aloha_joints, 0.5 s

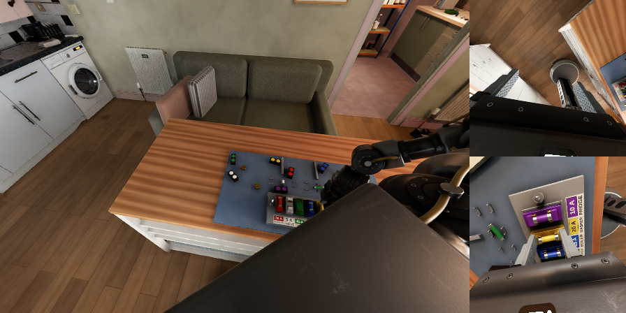R joints 71 91 -122 126 -45 -27 62, 200 -498 72, 0 0 -100, -79 62 0, 45. L joints -20 147 26 92 -79 51 122, 463 432 568, 0 0 -100, 0 -100 0, 110. Torso joints 868. Base. Head -29 50. Camera 118 -37 739, 57 -31 -76, -48 -88 0
[-0.356, 2.565, 0.458, 1.610, -1.381, 0.898, 2.126, 1.00, 1.233, 1.587, -2.127, 2.201, -0.780, -0.474, 1.077, 0.41, 0.868, 0.000, 0.000, 0.000, -0.499, 0.870]

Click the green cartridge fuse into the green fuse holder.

[-0.356, 2.565, 0.458, 1.610, -1.381, 0.897, 2.125, 1.00, 1.269, 1.626, -2.064, 2.230, -0.884, -0.440, 1.032, 0.41, 0.868, 0.000, 0.000, 0.000, -0.499, 0.870]
